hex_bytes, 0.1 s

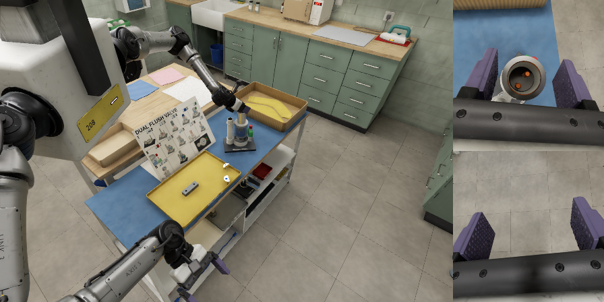R -39 688 216, 67 57 -48, -58 0 -81, 94. L 85 740 1109, 63 63 45, 58 0 -81, 68. Base. Camera 1012, 0 69 72, 100 0 0

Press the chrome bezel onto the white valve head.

8008008008008008000008008008008008008008E7800800800
